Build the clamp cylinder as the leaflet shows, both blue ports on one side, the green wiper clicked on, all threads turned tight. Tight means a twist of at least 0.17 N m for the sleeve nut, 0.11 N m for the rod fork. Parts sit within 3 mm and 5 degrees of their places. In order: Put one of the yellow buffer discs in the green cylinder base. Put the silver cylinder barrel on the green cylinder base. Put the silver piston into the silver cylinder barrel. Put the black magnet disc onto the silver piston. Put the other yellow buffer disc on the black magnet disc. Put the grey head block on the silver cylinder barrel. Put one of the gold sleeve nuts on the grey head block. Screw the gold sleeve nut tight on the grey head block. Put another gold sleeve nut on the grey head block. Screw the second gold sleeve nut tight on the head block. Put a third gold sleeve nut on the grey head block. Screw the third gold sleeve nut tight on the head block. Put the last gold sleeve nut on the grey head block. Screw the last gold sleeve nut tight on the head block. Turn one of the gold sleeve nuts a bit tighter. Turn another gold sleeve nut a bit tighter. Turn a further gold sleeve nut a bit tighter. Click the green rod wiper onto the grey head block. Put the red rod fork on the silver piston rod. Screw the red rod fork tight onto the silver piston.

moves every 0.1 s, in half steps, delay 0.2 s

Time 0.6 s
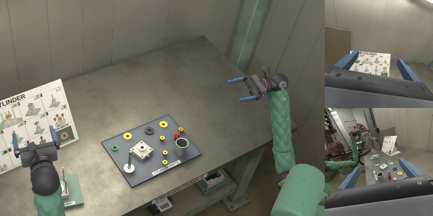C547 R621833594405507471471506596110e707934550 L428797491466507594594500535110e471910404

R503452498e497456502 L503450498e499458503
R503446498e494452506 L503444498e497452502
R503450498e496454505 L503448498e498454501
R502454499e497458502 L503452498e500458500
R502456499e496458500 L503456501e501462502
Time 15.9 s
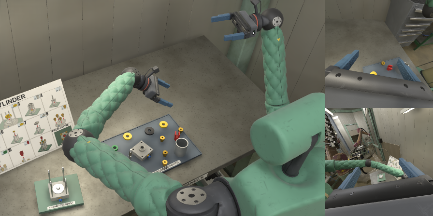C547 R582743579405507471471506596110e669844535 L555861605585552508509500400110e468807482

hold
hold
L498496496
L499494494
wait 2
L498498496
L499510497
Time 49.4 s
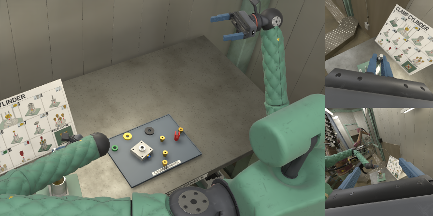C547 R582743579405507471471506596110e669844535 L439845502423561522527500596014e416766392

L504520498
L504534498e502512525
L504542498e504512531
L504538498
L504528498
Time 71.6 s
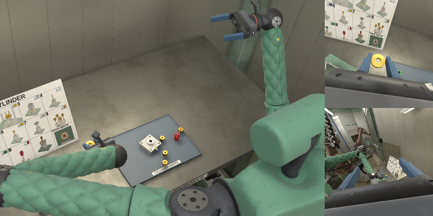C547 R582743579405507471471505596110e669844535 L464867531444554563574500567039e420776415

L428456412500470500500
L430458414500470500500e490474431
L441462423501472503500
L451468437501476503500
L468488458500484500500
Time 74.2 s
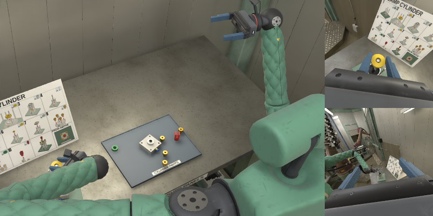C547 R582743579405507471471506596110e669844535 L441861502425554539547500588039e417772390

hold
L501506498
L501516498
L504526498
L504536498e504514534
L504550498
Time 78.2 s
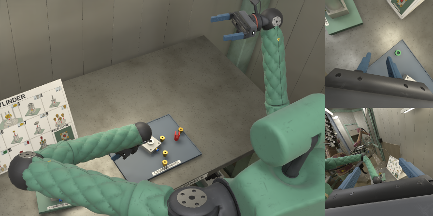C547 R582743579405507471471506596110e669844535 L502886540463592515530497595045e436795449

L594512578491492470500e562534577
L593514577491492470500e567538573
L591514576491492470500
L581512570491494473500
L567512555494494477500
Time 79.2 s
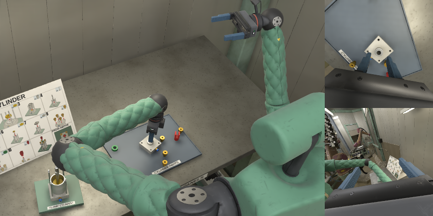C547 R582743579405507471471506596110e669844535 L537894570500600500519500598045e460808474

hold
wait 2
L497498498
L495498497
hold
hold
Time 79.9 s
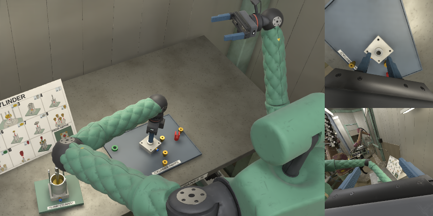C547 R582743579405507471471506596110e669844535 L537895570500600500519500598045e460809474

hold
L499506497
L499518497
L499530497
L499536497
L501534496
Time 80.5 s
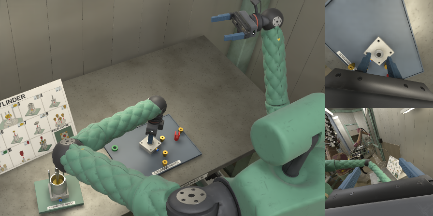C547 R582743579405507471471506596110e669844535 L536899570500600500519500598045e461810474

L499524497e516512508
hold
hold
L499496497
L499498497500500500460
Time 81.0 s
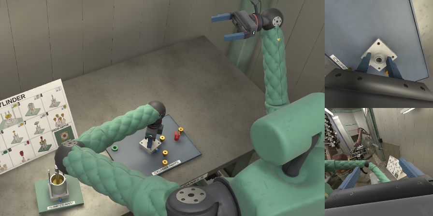C547 R582743579405507471471506596110e669844535 L536904570500600500519500598045e462812474

L499498497500500500460
L499498497500500500460
L499496497500500500465
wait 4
L499484497
L496470495
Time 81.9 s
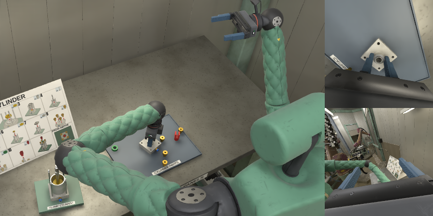C547 R582743579405507471471506596110e669844535 L536904570500600500519501598030e462813474

L483448486501502498500
L464432474500506500500
L442428457500510500500
L426434445500512500500e437458449
L413440436500514500500e433458437
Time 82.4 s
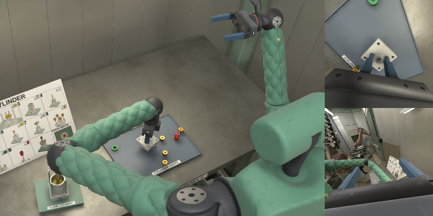C547 R582743579405507471471506596110e669844535 L529892565500600500523500597030e453806468

L412446433498516499500e438462433
L410448434498516499500e440462427
L410448434500514500500e444460425
L414450434500514500500e450460427
L412448433499516502500
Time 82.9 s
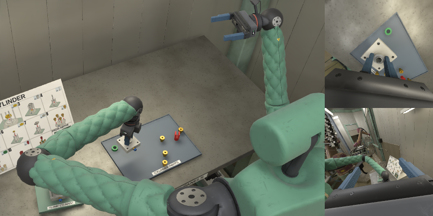C547 R582743579405507471471505596110e669844535 L506878548500600500535500594030e435794447

L412446433499516502500
L412448433500514500500
L411448435498514499500
L413446436500514500500
L415446437500516500500e477462423
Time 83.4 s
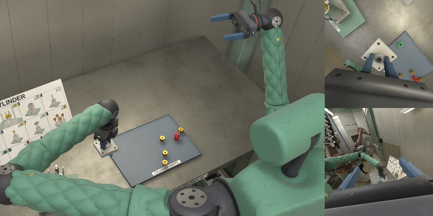C547 R582743579405507471471505596110e669844535 L482865530500600500548500588030e422783421

L414448434499516502500e479458422
L416450435499514502500
L415448437500514500500
L419452437500514500500
L419458437500514500500
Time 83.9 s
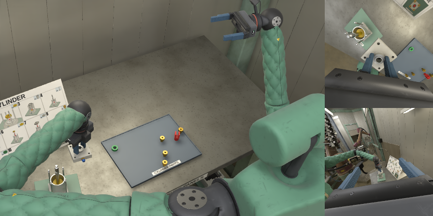C547 R582743579405507471471505596110e669844535 L456851512500600500561500579030e417772396

L433480449500512500500
L450502463499508502500
L474516478499504502500
L491520492
L499512497
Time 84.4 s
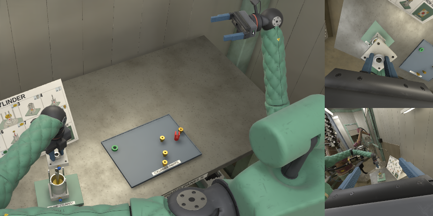C547 R582743578405507471471505596110e669844535 L442850501500600500567500574030e416767380

hold
hold
hold
hold
hold
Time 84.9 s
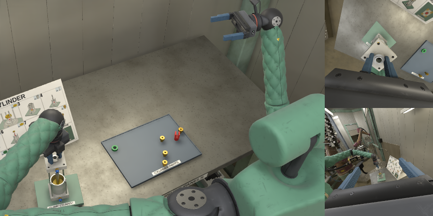C547 R582743579405507471471505596110e669844535 L442852501500600500567500574030e416768380

L506494502
hold
L506494499
hold
hold
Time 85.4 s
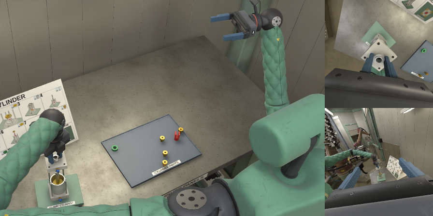C547 R582743579405507471471506596110e669844535 L442852501500600500567500574030e416768380

L502502497
L501512498
L503518499
L503520499e500508522
L504522498e500508522
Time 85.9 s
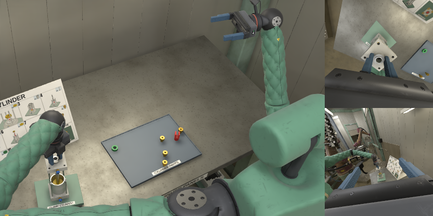C547 R582743579405507471471505596110e669844535 L442855501500600500567500574030e416769381

L501524498e500510522
L502536497
L504540498
L504536498
L501526498
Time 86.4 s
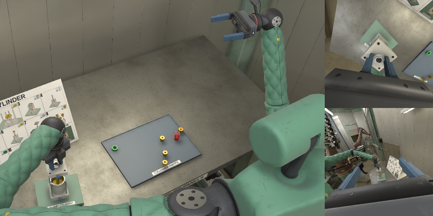C547 R582743579405507471471506596110e669844535 L442866501500600500567500574030e417771383

L501516498
L503510499
L503506499
L504502498
hold
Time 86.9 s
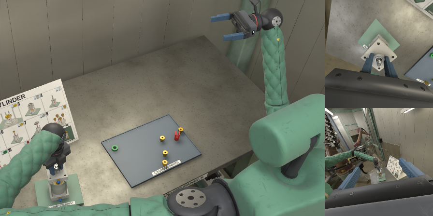C547 R582743579405507471471505596110e669844535 L442871501500600500567500574030e417773384

hold
hold
L501500498
L503506499
L503508499
L501508498500502500500
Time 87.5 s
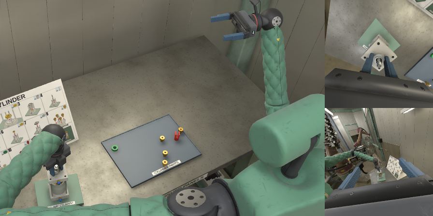C547 R582743579405507471471505596110e669844535 L442872501500600500567500574030e417773384

L501504498500504500500
L501500498500504500500
L503498499500498500500
L504498498500492500500
L504498498502498501500
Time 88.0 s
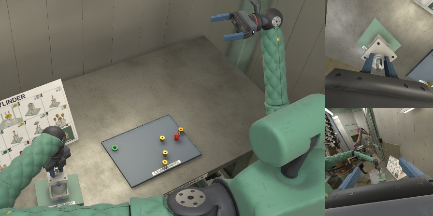C547 R582743579405507471471505596110e669844535 L442875501500600500567500574030e417774385

L503496499502508501500
L503496499500502500500
L503498499500492500500
L503498499500494500500
L503498499500502500500
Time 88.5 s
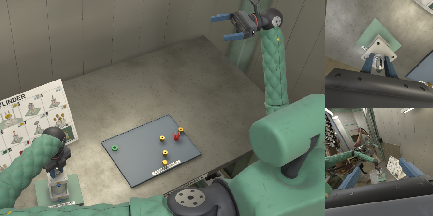C547 R582743579405507471471505596110e669844535 L442876501500600500567500575030e417775385

hold
hold
hold
L501502498
L501510498
L504514498
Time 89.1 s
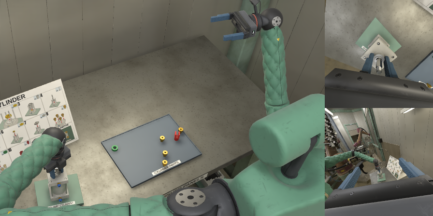C547 R582743579405507471471506596110e669844535 L442877501500600500567500574030e417775385

L504512498
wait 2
L503496499
hold
L503498499500500500514
hold
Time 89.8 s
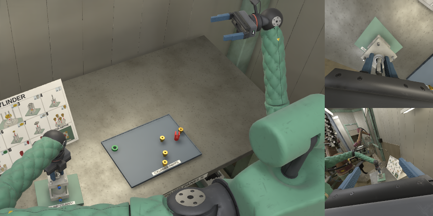C547 R582743579405507471471505596110e669844535 L442880501500600500567500574030e417776386

hold
hold
hold
hold
L501482498
L501464498e499492509
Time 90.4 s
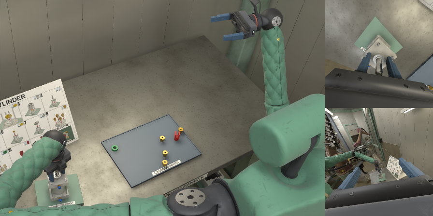C547 R582743579405507471471506596110e669844535 L442880501500600500567500574044e417776386

L503438499e497482501
L506416499e497476498
L509406501500498500500
L522406507500492500500
L553434518500480500500
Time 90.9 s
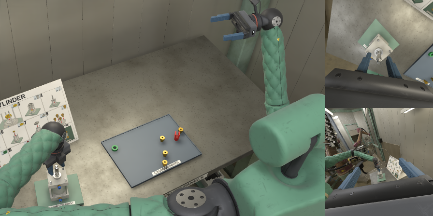C547 R582743579405507471471505596110e669844535 L443861502500600500566500575044e417770383

L586466530500468500500
L605500540497462501500
L611520542498458499500e509536596
L616532542500456500500e512538599
L612536540500456500492e516542599
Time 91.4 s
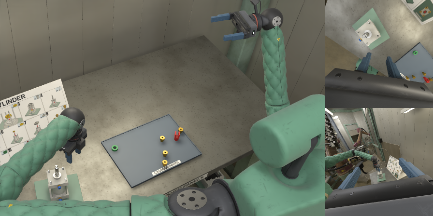C547 R582743579405507471471506596110e669844535 L464857510500600500543500591044e417774396

L613538538500458500500e523550601
L615536540500458500500e529552605
L614534541502456501500
L614536541502456501500
L614538541500458500500
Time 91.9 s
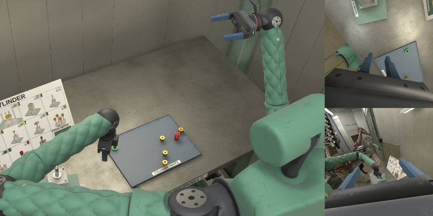C547 R582743579405507471471505596110e669844535 L494867521500600500504500600036e423785420

L610536541500458500500
L614536541501456498500e557558595
L612538540501458498500e561556590
L610536541502458501500e569560588
L612536540502458501500e576562585
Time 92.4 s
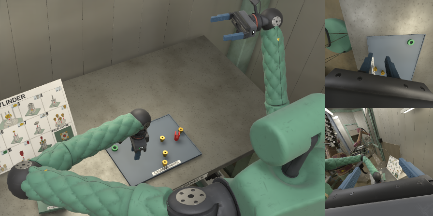C547 R582743579405507471471506596110e669844535 L524878533500600500464501593036e436801445

L611536539500458500500e579560580
L601538535500460500500e578558570
L576546526500470500500
L548550517503482499500
L520544506503492499500
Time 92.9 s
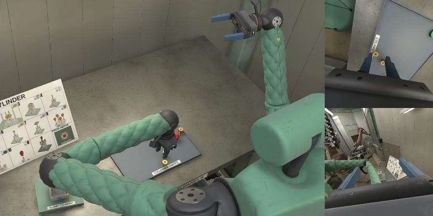C547 R582743579405507471471506596110e669844535 L552891543500600499432501574036e455816463

L506532499
L498516496
hold
L498498499
hold
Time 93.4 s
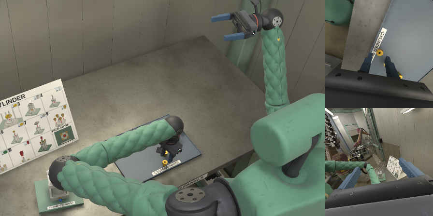C547 R582743579405507471471506596110e669844535 L553898544500600500431500572036e459820464

hold
hold
L498498496
L495498497
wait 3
L499506497
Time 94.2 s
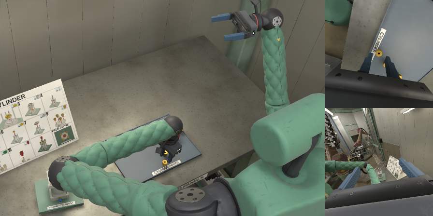C547 R582743579405507471471506596110e669844535 L553898544500600500431500572036e458820463

L499518497
L499532497
L498536499
L499532497
L501524498
L501512498
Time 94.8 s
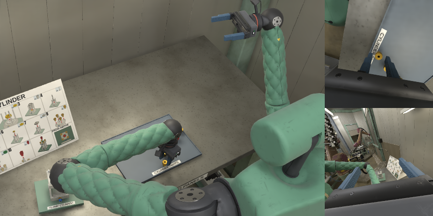C547 R582743579405507471471506596110e669844535 L552905544500600500431500572036e460824462

hold
hold
L499496497500500500464
hold
hold
hold
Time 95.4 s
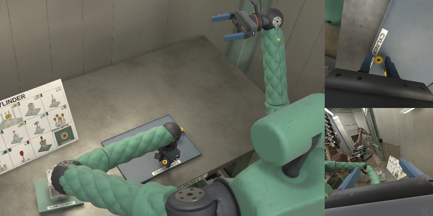C547 R582743579405507471471506596110e669844535 L553908544500600500431500572036e460825462

hold
hold
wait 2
L498484499500498500500
L495470497500494500500e496486507
L479454491500482500500
